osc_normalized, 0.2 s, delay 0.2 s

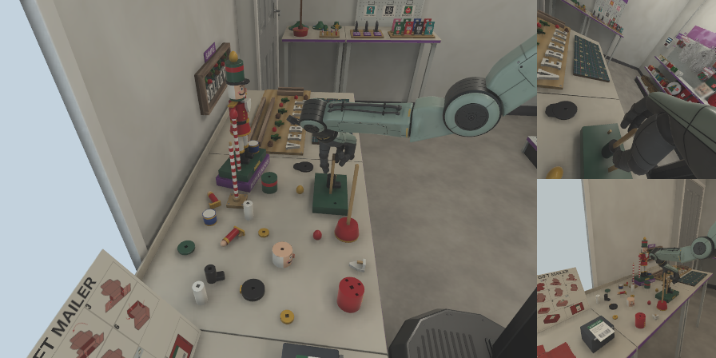R 580 -248 121, 1 -4 -100, -62 -79 3, 43, tips 19 25 149, 31 87 150, 9 87 150, -13 48 80. Base. Camera 581 653 739, 18 -77 -61, -98 -21 -3

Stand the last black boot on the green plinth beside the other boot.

[0.000, 0.006, 0.118, 0.000, 0.000, 0.000, 0.25, 0.000, 0.000, 0.000, 0.000, 0.000, 0.000, 0.000, 0.000, 0.000, 0.000, 0.000, 0.000, 0.000, 0.000, 0.000]
